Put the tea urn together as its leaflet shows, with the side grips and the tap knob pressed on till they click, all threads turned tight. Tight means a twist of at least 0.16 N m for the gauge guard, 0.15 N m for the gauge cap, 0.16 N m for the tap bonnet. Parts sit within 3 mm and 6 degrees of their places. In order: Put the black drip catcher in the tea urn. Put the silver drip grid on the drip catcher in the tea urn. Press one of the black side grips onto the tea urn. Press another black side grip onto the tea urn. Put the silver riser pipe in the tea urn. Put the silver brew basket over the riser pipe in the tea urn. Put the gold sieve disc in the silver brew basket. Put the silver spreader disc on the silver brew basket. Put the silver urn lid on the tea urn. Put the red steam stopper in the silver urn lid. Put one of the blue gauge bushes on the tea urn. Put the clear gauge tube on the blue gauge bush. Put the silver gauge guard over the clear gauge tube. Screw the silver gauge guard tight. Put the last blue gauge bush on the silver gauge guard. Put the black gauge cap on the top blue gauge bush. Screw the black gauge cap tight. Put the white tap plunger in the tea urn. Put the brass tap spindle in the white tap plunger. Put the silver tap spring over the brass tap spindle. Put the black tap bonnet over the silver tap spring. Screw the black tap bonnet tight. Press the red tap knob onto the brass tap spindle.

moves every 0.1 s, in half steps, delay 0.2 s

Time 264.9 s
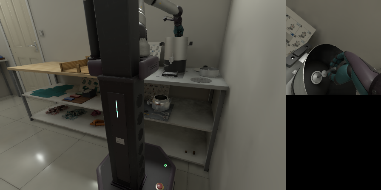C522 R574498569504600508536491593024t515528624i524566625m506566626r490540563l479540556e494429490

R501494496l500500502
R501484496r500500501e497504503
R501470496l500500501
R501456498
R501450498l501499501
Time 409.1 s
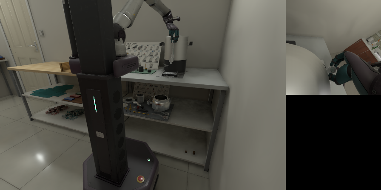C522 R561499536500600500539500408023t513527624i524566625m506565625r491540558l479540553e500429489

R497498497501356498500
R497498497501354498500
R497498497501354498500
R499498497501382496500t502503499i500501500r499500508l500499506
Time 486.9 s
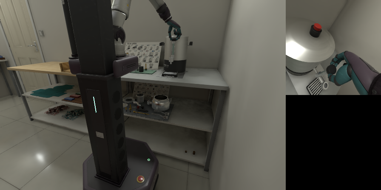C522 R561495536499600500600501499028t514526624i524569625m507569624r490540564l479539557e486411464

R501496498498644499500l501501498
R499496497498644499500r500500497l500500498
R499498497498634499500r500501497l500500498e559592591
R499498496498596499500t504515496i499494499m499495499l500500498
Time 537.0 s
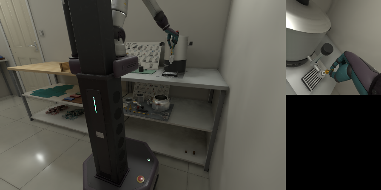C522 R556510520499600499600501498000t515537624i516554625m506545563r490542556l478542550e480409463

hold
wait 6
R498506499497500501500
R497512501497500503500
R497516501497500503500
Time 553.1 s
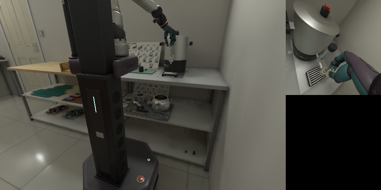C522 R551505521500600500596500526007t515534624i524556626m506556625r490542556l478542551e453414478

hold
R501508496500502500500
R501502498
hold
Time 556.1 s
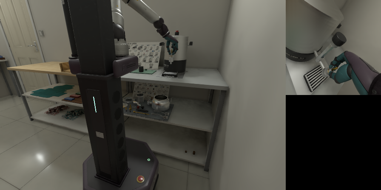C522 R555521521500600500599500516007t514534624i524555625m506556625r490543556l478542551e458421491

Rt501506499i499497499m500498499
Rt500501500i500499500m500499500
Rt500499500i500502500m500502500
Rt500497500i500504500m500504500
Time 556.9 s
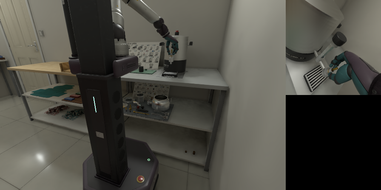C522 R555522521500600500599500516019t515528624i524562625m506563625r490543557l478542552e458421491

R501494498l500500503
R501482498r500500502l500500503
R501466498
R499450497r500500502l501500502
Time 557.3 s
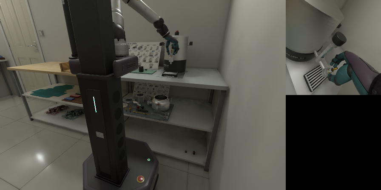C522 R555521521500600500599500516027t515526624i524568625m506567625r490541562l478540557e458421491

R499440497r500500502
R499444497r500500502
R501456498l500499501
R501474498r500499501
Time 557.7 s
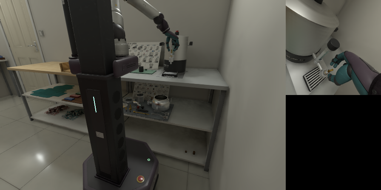C522 R555514521500600500599500516027t515526624i524568625m506567625r490541564l479540559e456419488

Rr500499501
hold
hold
R501498498
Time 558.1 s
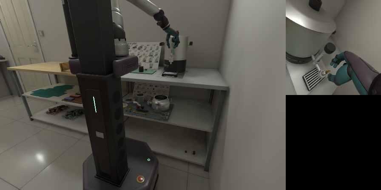C522 R555509521500600500599500516027t515526624i524568625m506567625r490540566l478539560e454418486

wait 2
R484496499500498500500t500492500i500508500m500509500
R461490501500496500500t500486500i500514500m500514500
R428484505500492500500m500512500
R403478506500490500500
R382476510500488500500
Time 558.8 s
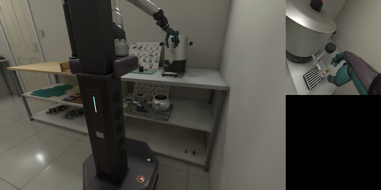C522 R553509521500600500599500517042t515519624i524576626m506576625r490540566l478539560e453417485

R373480513500486500500e403498437
R371492523500486500500
R374508534500484500500
R384532548499484502500
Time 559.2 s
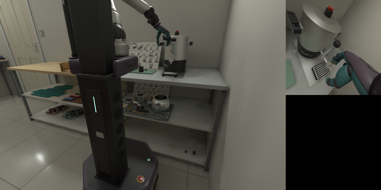C522 R536505523501600500597499523055t515512624i524582625m506582625r490540566l478539560e439415476

R395552557499482502500
R413570567499484502500
R426584572501484503500
R438592576502484501500
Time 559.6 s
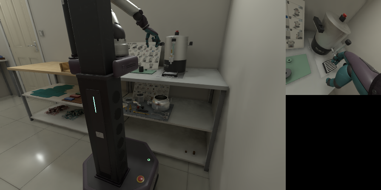C522 R516509530501600500595499532055t515512624i524582625m506582625r490540566l478539560e426419471

R446596576502486501500
R450598578502486501500
R450598578501486503500
R453596573501486503500
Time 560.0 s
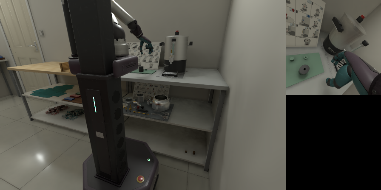C522 R504523542501600500592500540055t515512624i524582625m506582625r490540566l478539560e423425480

R459588562500488500500
R473572541500492500500
R486554523
R495532507
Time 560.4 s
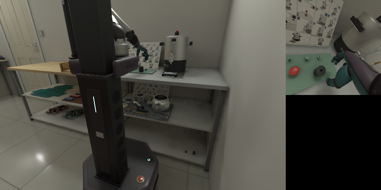C522 R497539555500600499588500547055t515512624i524582625m506582625r490540566l478539560e422434492

hold
hold
hold
hold
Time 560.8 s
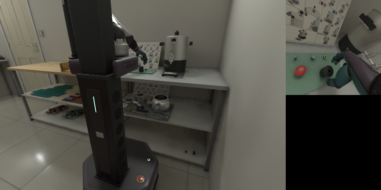C522 R495546558500600499588500548055t515512624i524582625m506582625r490540566l478539560e421438496

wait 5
R503498497
hold
hold
hold
hold
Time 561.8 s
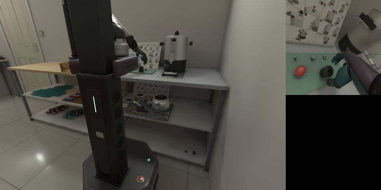C522 R495546558500600500588500548055t515512624i524582625m506582625r490540566l478539560e422438496

R501514498
R501528496t500506500i500495500m500495500
R501536496
R501532498t500505500i500495500m500495500
R501522496t500504500i500495500m500495500
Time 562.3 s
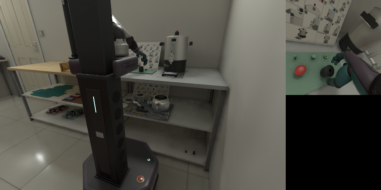C522 R495549558500600500588500548050t515514624i524579626m506579625r490540566l478539560e422439497

R501510498502500501500t500504500i500495500m500495500
Rt500504500i500495500m500495500
Rt500504500i500495500m500495500
Rt501500500i500499500m500499500
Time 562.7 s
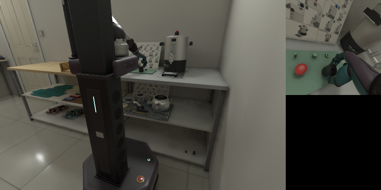C522 R495553558500600500588500548038t515520624i524573626m506573625r490540566l478539560e422441500

Rt501507499i500497499m500498499r500500499l501500499
Rt501514497i499494498m500495498r500500497l501500497
Rt501518496i499492498m500493497
Rt501516496m500493498r500500497l501500497
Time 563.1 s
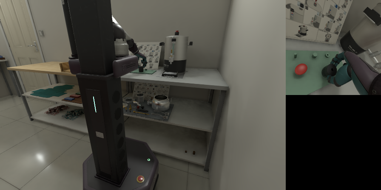C522 R495553558500600500588500548035t515521624i524571625m506571625r490540565l479539559e423441500

Rt501517496i499490498m500492498r500500497
Rr500500497l501500498
Rr500500497l500500498
R503488497
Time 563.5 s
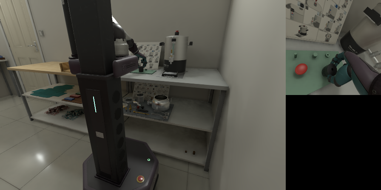C522 R495553558500600500588500548034t515522624i524571625m506571625r490540561l479539556e423441500

R503468497r500501497l500500498
R510444482500502500500
R525422460500506500500
R539406435500510500500r499501499l500501499
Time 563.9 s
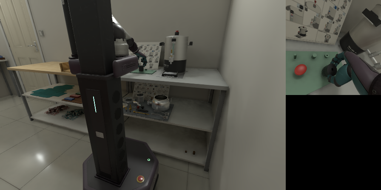C522 R495550558500600500588500548034t515522624i524571625m506570625r491540558l479539553e423440499

R549400420500512500500
R554398411500514500500
R557398410500516500500r500501499l500501499
R561400409500516500500
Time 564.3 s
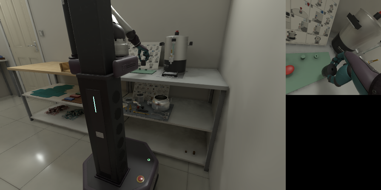C522 R501535548500600500590500544034t515522624i524571625m506570625r490541557l479540552e424431490

R569402412500516500500
R580406418500516500500
R590410425499518502500
R603416436499518502500
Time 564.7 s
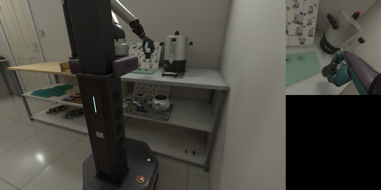C522 R511519534500600501594500535034t515522624i524571625m506570625r490542556l478541551e426421477

R616424447498516499500
R626434459498516499500
R633444470500516500500e574492536
R635452477500516500500
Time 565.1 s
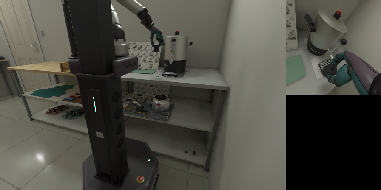C522 R528505524500600500596500526034t515522624i524571625m506570625r490542556l478541551e434415471

R631460482501514498500
R605480486501512498500
R567506490t503516496r500501500l500501500
R530520493
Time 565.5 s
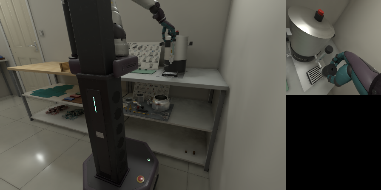C522 R550498521499600500598500518034t515522624i524571625m506570625r490542556l478541551e446415478

hold
hold
R501502498
hold
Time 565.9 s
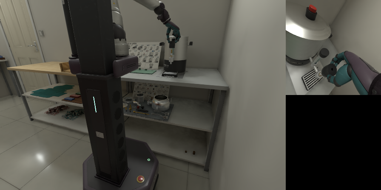C522 R555500520500600501599500516034t516522624i524571625m506570625r490543556l478542551e452416482

hold
Rt500517496
hold
hold
R499506497
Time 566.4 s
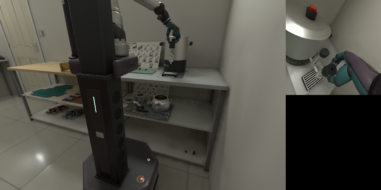C522 R556500520500600501599500516034t516522624i524571625m506570625r490543556l478542551e452416482

R499514496
R499522496
R499530496
R501542498
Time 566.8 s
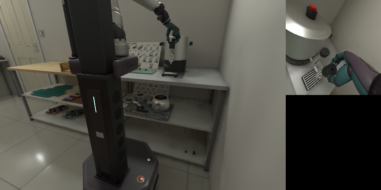C522 R555501520500600501599500516033t515522624i524571625m506570625r490543556l478542551e452416483

R499552497
R501550498
R499542497
R499532497
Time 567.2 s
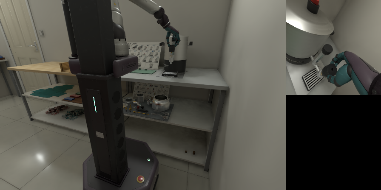C522 R555508520500600501599500515033t515522624i524571625m506570625r490543556l478542551e454417485

R501522498
R501514498
hold
hold
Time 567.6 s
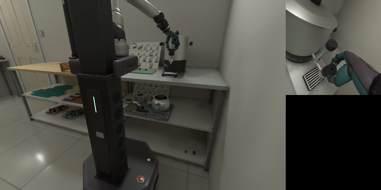C522 R555514520500600501599500516033t515522624i524571625m506570625r490543556l478542551e456418487

hold
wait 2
R499508497
R499518496t502516496
R501524496499500502500
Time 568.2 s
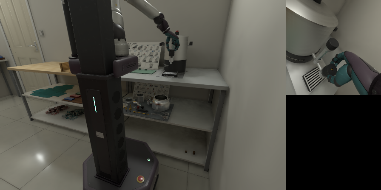C522 R555515520500600501599500515033t515522624i524571625m506570625r490543556l478542551e456419488

R501524496
hold
hold
hold
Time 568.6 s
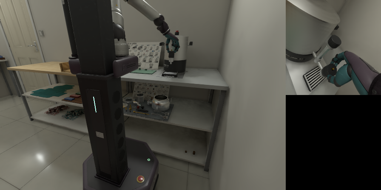C522 R555518520499600500599500516034t515522624i524571625m506570625r490543556l478542551e458419489

R501500498
hold
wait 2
R501500498500516500500t502518496
R499500497500534500500
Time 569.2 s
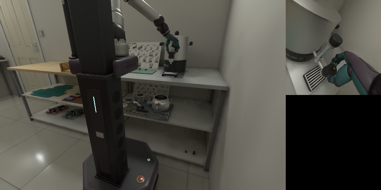C522 R555519520499600500599501516034t515522624i524571625m506570625r490543556l478542551e458420490

R499500497500564500500
R501500498500590500500
R501500498500608500500
R501500498500616500500
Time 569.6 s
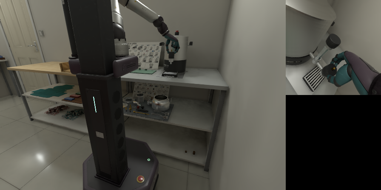C522 R555519520499600501600501493033t515522624i524570625m506570625r490543556l478542551e453425496

R501500498500618500500
R501500498499620502500
R501500498499620502500
R501500498497614501500t502514497i499493498m500494498e586578545
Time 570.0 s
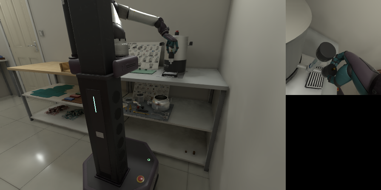C522 R555519520500600501576501435033t514522624i524570625m506570625r490543556l478542551e447447514

R503500499497580501500t501505499i500498499m500498499
R503500499497532501500t500499500i500501500m500501500
R503498499499468502500t501497500i500503500m500503500
R501498498500414500500t502496500i500504500m500504500
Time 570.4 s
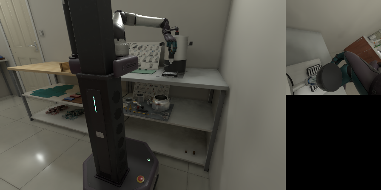C522 R555519520500600500530500405035t513521624i524571625m506570625r490543556l478542551e458460522

R501498498500378500500t501497500
R499498497500362500500t500499500e428396433
R499500497501356498500i500501500m500501500r500499502l501498502
R499500497501358498500t501500500m500501500r500498506l500499502
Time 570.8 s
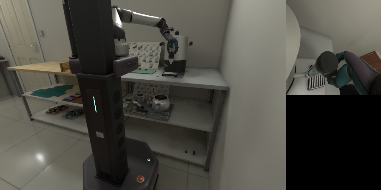C522 R555519521499600501569501427043t514517624i524575625m506575625r490543556l478542551e451454519

R499500496501368498500i499501500r500499504l501498505
R499500497501380496500m500501500l500500504
R499498497501392496500r500500502l500499502
R500494500501406496500l500500502e612408350
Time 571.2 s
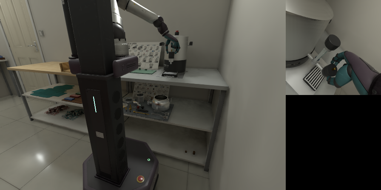C522 R555520520497600500600503496044t515517624i524576625m506576625r490541561l478540555e451430502

R500492500503416497500r500500502e603438369
R500490500503422497500r500500502e593460386
R501490498503434497500t500501500r500499503l501499502e573474411
R503490499503460497500t500507500i500498500m500497500r500499502
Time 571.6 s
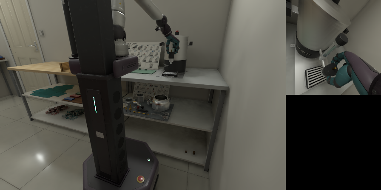C522 R555520520498600499588502548044t515517624i523576625m506576625r490541563l478540558e469413478

R501492498503492499500t500501500i500500501m500500501r500499502
R498498499502528501500t500507499i500497500m500497499r500500499l500501499e471506528
R498500499500554500500t501513497i500493499m500494498r500500497l500500498e439518566
R498500499500568500500t501518496i499490498m500491497l501500497
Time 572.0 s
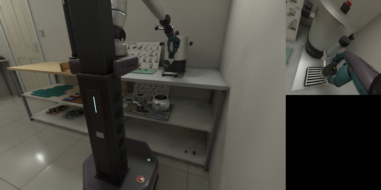C522 R555519520499600500577501564041t515520624i523575625m506575625r490540566l479539559e477410468

R500498500501580498500r500500497l501501497e395554620
R501498498501592498500t503516497m500492498r500500497l501501497
R501496498499604497500i499491499r500500497
R502494501499618497500r500500497l500500498
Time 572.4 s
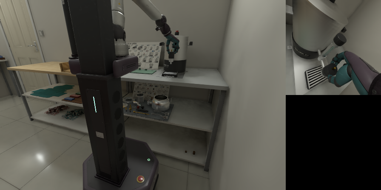C522 R555520520498600500595502531035t514523623i523573625m506573624r490540562l479540556e466415481

R502494501499632497500t503515497i499492499m499494499l500500498
R502496501499640497500t502513498i499494499r500501498l500500498
R500496500499644497500t503510498i500496499m500497499l500501498
R501498498498646499500t503508499i500497500m500498500r499501498
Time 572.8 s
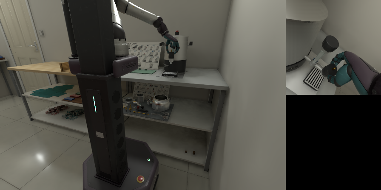C522 R555520520499600501594502465035t514522624i523572625m506572625r491540559l479540553e448436506

R501498498497640501500t503505500i500498500m500498500
R501498498497602501500t501502500i500499500m500499500r500500501
R501498496497550501500t500499500i499500500m500500499l500499501
R501498496499478502500t500497500i499502500m500502500e484496497
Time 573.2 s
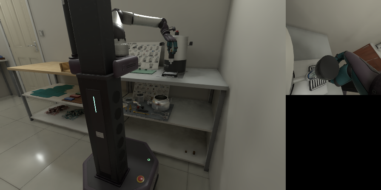C522 R555519521500600501541501409037t514522624i524573626m506574625r490541557l479541551e454458521

R501500496499420502500t500497500i500503500m500502500
R499500497500380500500m500501500
R499498497500364500500t500498500l501500501
R499498496499358497500r500500502
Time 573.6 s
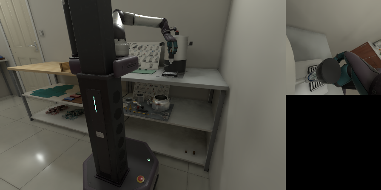C522 R555519521499600501552501415042t514519624i523576626m506575625r490541558l478540552e455459521

R499500496499358497500t501499500r500499503l501499502
R499502496499368497500m500501500r500498503l500498503
R499502497501380498500r500498503l500500505
R499500497501392498500r500500502
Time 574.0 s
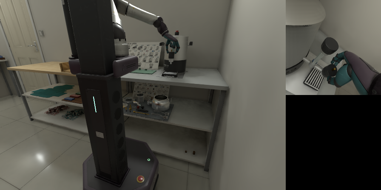C522 R555519520498600500597502477044t514517624i524576626m506575625r490540561l479539554e447439508

R500496500503404497500r500500502e616400350
R500492500503416497500r500500502l500500502
R500490500503424497500r500500502e597454381
R501490498503430497500t501504500i500496500m500496500r499501502e580470403
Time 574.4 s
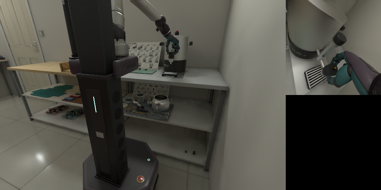C522 R555520520498600499593502536044t514517624i524576626m506576625r491539564l479539558e464417485

Rt501505500m500498500e551484437
R501492498503482497500t500503500m500497500r500501501
R500496500503518499500t500506499i500496499r500501500l500500499
R500498500500546500500t501512498i499494499m500495499r500500497l501500497e446514557
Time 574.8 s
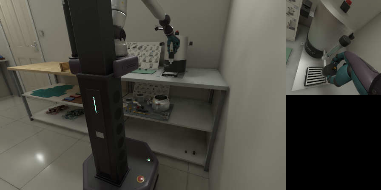C522 R555520520499600499576501565039t515520624i524574626m506574625r490540566l479539560e477411469

R500500500500564500500t501513497i499493498r500500497e421528587
R500498500500576500500t502510498i499495499m500497499r500500497l501500497e402546612
R501498498500590500500i499494499m500496499r500500497l501500497
R501496498498602499500t502509499m500497500r500500497
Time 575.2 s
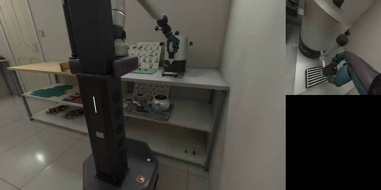C522 R555520520499600500589501545036t514521624i524572625m506572625r490540563l479539557e471412475

R500496500499614497500t502509499i500495500r500500497l500500498
R500494500499628497500t501509499m500498500r500501497l500500498
R500496500499638497500t501507499i499496499m500499499l500501498
R502496501499644497500t502506499i499497499m500500499l500501499
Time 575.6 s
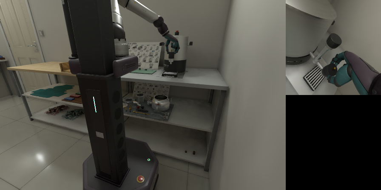C522 R555520520498600500599502489036t515520624i524572626m506571625r490540560l479539554e452427498

R501498498498646499500t502504500i499498500r500501500l500501501
R499498496498646499500t502503500i500499500m500499500r500501502l500500502
R499500496497618501500t501501500r500500503l500500502
R499500496497574501500m500499500r500500503l500499502
